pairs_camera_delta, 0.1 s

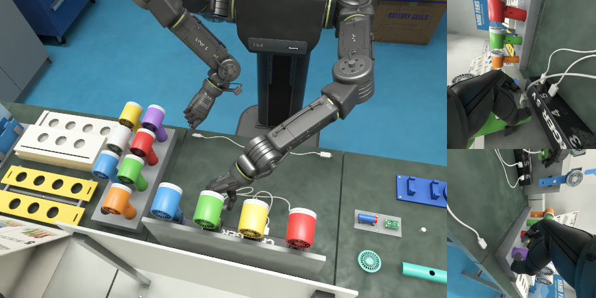R -99 -93 1035, -54 32 78, -25 82 -51, 13, tips 14 21 91, 14 58 92, 6 37 62, -8 33 56, -18 33 50. L -14 158 844, -8 95 31, 97 15 -21, 4, tips 16 -27 91, 15 -48 92, 5 -39 52, -8 -37 46, -18 -36 42. Base. Camera 1701, -10 -54 -83

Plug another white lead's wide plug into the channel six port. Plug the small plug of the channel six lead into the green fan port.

R: position x=+0 y=+0 z=+0 thumb thumb_x=+0 thumb_y=+0 thumb_z=+0 middle middle_x=+0 middle_y=+0 middle_z=-1 ring ring_x=+0 ring_y=+0 ring_z=+0 little little_x=+0 little_y=+0 little_z=+0 | L: position x=+1 y=+3 z=-2 rotation rx=+0.3 ry=+1.2 rz=+0.4 grip=-4 thumb thumb_x=+0 thumb_y=-12 thumb_z=-6 index index_x=+3 index_y=+12 index_z=-8 middle middle_x=+0 middle_y=+0 middle_z=+0 ring ring_x=+0 ring_y=+0 ring_z=+0 little little_x=+0 little_y=+0 little_z=+0 | base forward=+0 left=+0 turn_left=+0.0
